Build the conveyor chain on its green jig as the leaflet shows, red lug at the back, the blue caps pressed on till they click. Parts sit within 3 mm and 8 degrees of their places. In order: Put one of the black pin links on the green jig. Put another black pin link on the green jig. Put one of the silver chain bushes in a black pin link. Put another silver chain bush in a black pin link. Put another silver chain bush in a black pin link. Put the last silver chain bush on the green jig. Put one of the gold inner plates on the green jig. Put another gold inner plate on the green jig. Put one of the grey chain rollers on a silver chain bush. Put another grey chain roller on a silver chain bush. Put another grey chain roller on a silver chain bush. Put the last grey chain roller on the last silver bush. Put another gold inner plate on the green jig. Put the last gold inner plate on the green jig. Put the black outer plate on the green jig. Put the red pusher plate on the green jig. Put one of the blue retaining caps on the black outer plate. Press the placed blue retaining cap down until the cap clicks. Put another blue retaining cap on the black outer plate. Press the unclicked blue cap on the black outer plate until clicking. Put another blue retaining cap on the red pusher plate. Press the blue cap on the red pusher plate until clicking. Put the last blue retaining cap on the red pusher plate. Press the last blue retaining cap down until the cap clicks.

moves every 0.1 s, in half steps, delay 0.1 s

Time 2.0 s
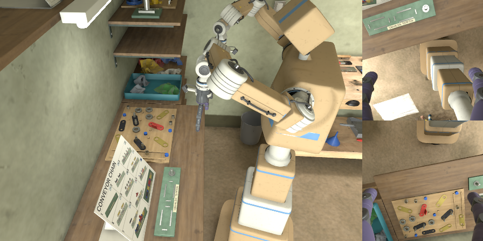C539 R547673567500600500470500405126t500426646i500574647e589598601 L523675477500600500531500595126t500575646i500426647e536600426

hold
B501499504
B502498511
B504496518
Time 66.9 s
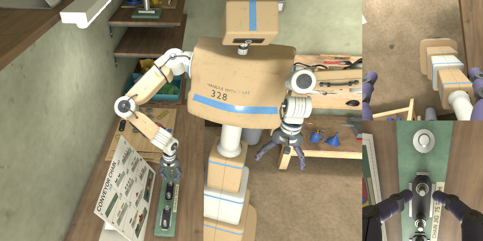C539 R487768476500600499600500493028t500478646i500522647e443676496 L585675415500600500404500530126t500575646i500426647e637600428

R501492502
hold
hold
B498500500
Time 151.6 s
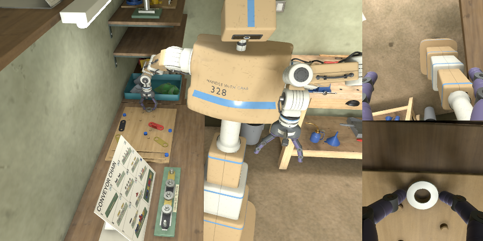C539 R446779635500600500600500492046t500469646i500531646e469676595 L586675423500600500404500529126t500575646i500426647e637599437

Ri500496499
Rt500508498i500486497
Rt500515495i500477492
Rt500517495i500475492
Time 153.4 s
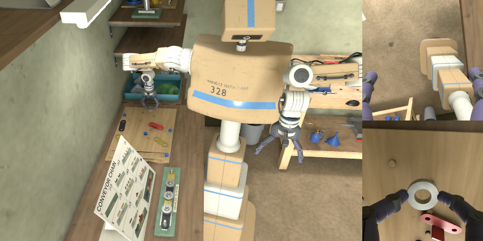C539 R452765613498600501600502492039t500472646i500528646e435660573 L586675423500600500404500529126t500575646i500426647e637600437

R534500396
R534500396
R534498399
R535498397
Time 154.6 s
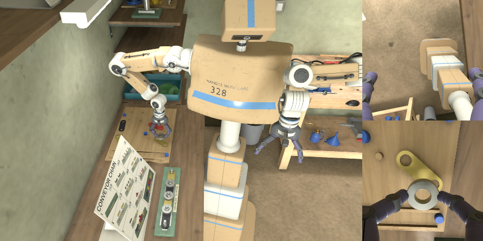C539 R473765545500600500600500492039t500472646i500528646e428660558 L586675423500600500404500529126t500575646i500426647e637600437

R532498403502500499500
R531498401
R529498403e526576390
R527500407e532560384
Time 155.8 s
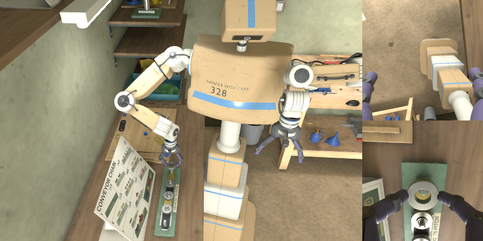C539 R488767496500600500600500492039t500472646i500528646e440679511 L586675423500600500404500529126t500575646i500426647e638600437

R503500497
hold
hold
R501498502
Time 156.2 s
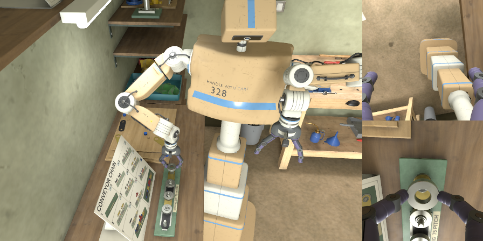C539 R488767494500600500600500492039t500472646i500528646e441679510 L586675423500600500404500529126t500575646i500426647e638600437

R501508502
R500516503
R500518503
R500516503
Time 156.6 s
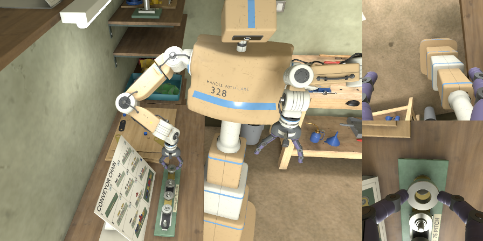C539 R488771494500600500600500492039t500472646i500528646e441681511 L586675423500600500404500529126t500575646i500426647e638600437

R501512502
R501508502
R501508502
R501512502
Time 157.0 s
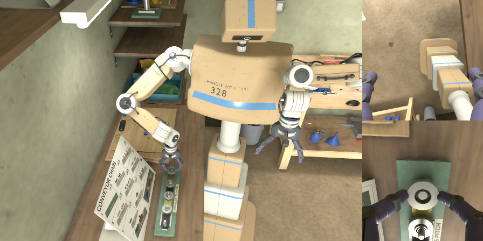C539 R488774494500600500600500492039t500472646i500528646e442682512 L586675423500600500404500529126t500575646i500426647e638600437

R501512502
R501510502
R501504502
hold
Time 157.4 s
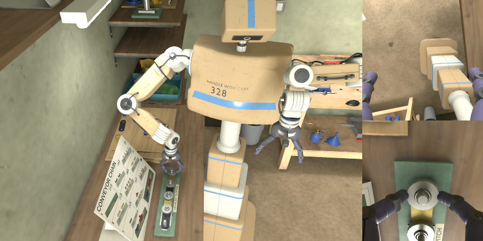C539 R488776494500600500600500492039t500472646i500528646e442683512 L586675423500600500404500529126t500575646i500426647e638600437

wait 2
R501498502t500509498i500487497
Rt500499500i500499500
Rt500498500i500502500
Rt500496500i500504500
Rt500494500i500505500
Ri500505500
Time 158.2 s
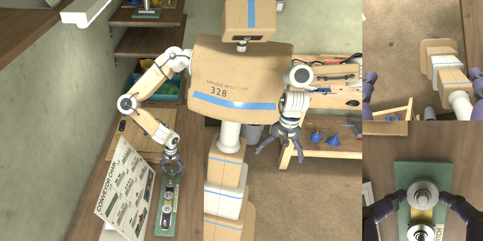C539 R488777494500600500600500492046t500469646i500531646e442683512 L586675423500600500404500529126t500575646i500426647e638600437

Ri500503500
hold
hold
hold
R501474502
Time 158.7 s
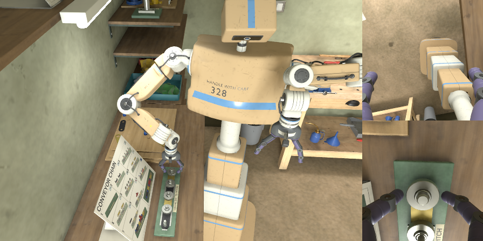C539 R488777494500600500600500492054t500465646i500535646e442683513 L586675423500600500404500529126t500575646i500426647e638600437

R498452504t500506500i500495500
R479444518503496500500t500502500i500497500
R458448537506492500500t500507499i500489498
R438466554508488501500t500505500i500495500
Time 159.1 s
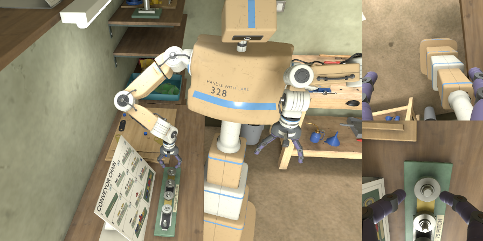C539 R485767497500600501600500494048t500468646i500532646e439679513 L586675423500600500404500529126t500575646i500426647e638600437

R426486562508486501500i500496501
R422496568508486501500t500504500i500498501
R422498568507488499500t500504499i500493499
R419498568507486499500t500511497i500483495
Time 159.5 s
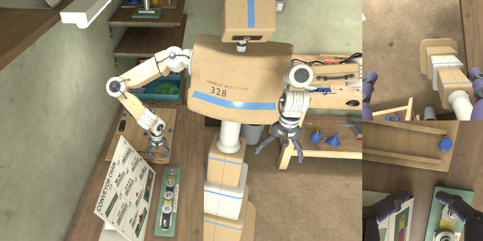C539 R468765510499600507600500504036t500474646i500526646e429669527 L586675423500600500404500529126t500575646i500426647e638600437

R423496564507486502500t500503500i500495499
R422496566507486502500t500497502i500505502
R425496566507486502500i500509503
R420496567507486502500t500497501
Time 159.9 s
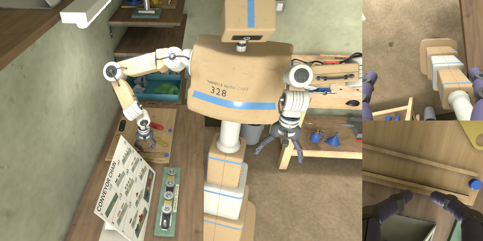C539 R449764526497599513599500516030t500476646i500522646e424655546 L586675423500600500404500529126t500575646i500426647e638600437

R422496566507488502500
R423496567507488502500
R423496567507486502500
R425498566507486502500
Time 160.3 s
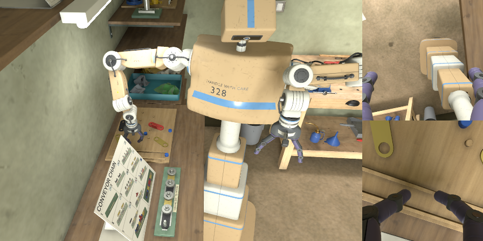C539 R433764539495598518597500524033t500475646i500524647e424649553 L586675423500600500404500529126t500575646i500426647e638600437

R423498564507486502500
R422498566508486503500
R426502565507488505500
R443510550505490503500
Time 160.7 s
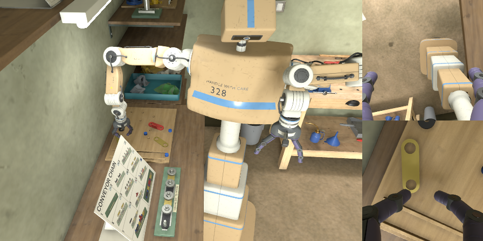C539 R413765555492597523594500535033t500475646i500524647e425644557 L586675423500600500404500529126t500575646i500426647e638600437

R467516532503492503500
R485510516
R497502505501498502500
hold
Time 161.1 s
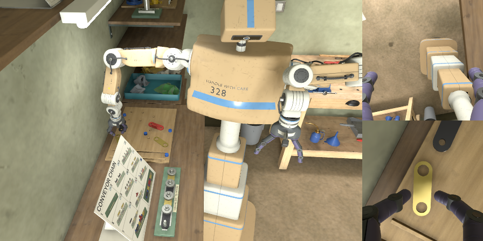C539 R408768559490597524592500539033t500475646i500524647e425647556 L586675423500600500404500529126t500575646i500426647e638600437

hold
hold
hold
R503512503
R504526502500502500500
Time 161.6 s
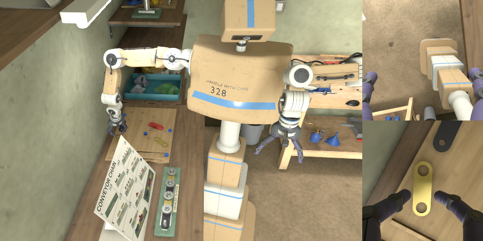C539 R408768559490596524592500539033t500475646i500524647e425647556 L586675423500600500404500529126t500575646i500426647e638600437

R504534502
R503538503
R501532502498500501500
R503518500
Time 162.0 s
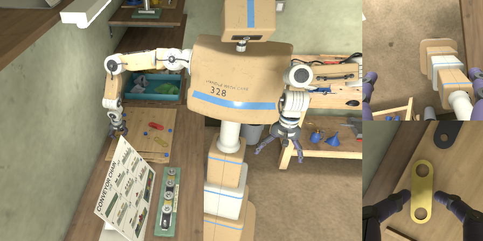C539 R408776559490596525592499538033t500475646i500524647e425654553 L586675423500600500404500529126t500575646i500426647e638600437

R504506502
hold
hold
Rt500506500i500494500
Rt500503499i500496499
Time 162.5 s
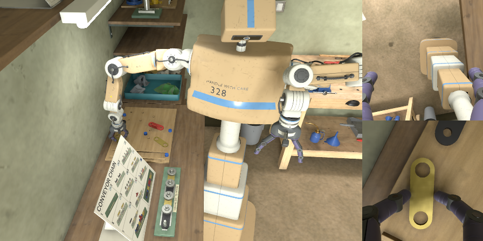C539 R409779559490597524592500538033t500475646i500524647e425656552 L586675423500600500404500529126t500575646i500426647e638600437

Rt500510497i500485496
Rt500518493i500474489
Rt500523490i500469484
hold
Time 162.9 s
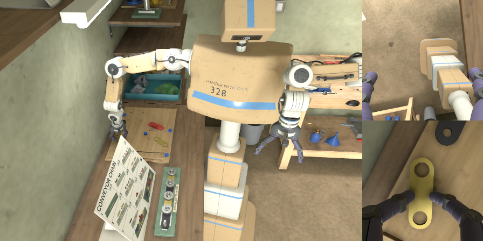C539 R408779559490597524592500538019t500482645i500517645e425656552 L586675423500600500404500529126t500575646i500426647e638600437

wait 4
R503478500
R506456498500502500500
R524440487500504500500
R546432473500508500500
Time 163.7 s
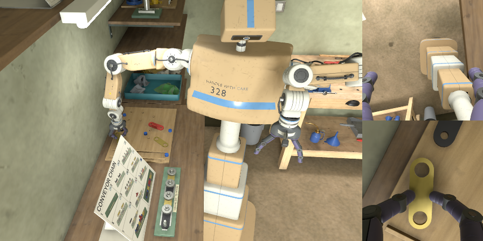C539 R410771558490597524593501537019t500481645i500517645e425649555 L586675423500600500404500529126t500575646i500426647e638600437

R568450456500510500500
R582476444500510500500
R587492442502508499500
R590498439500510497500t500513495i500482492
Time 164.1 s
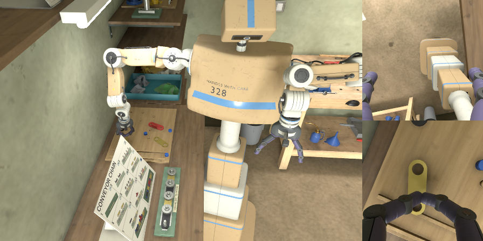C539 R427764547491597525595501530000t500493641i500504639e424648554 L586675423500600500404500529126t500575646i500426647e638600437

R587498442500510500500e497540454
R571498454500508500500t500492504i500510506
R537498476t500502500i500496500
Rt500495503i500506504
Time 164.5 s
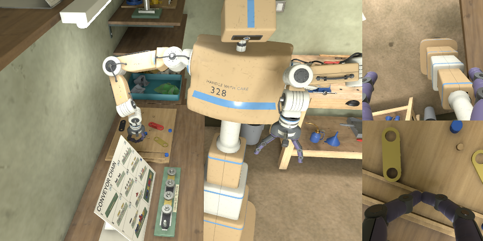C539 R440764537493597525597501525000t500490643i500506643e424653548 L586675423500600500404500529126t500575646i500426647e638600437

Rt500504499i500494498
Rt500497502i500506503
R492496507498500501500
R479496516498498501500t500495502i500509503
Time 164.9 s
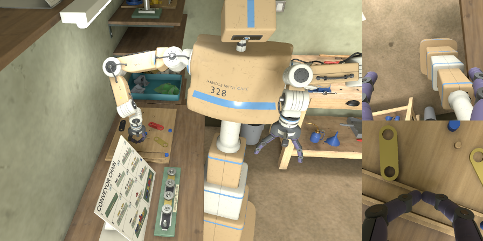C539 R440764538493597525597501525004t500489645i500509645e424653547 L586675423500600500404500529126t500575646i500426647e638600437

R464498529496496501500t500486501i500516501
R448498540494494502500
R437498547494494502500
R436502548493494501500
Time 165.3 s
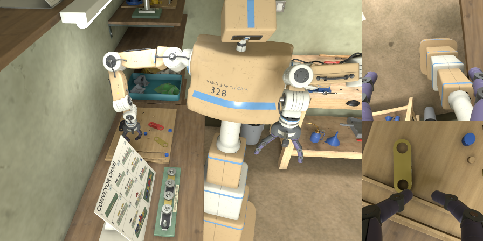C539 R430765544491597522596502528029t500476646i500522647e424649552 L586675423500600500404500529126t500575646i500426647e638600437

R448506538493494501500
R464508526494496502500
R483506514
hold
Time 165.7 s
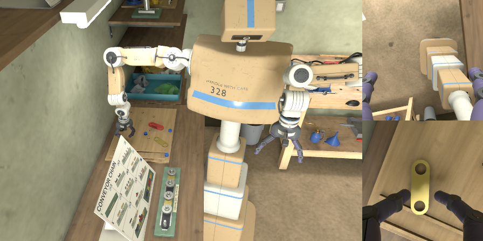C539 R420767551490598517595504531033t500475646i500525647e425645557 L586675423500600500404500529126t500575646i500426647e638600437

R501498502
hold
hold
R501508502
R500520500500498497500
